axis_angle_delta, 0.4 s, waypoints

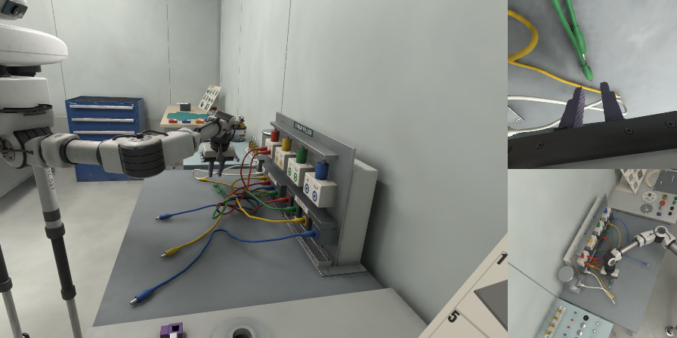R 665 347 862, -19 30 -94, -87 -49 2, 25. Base. Camera 926 -680 1240, -10 94 -32, 99 13 5

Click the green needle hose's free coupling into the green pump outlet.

position: 0.3 -0.1 -4.5; rotation: -0.09 -0.17 0.98 1.8
base: 0.0 0.0 0.0
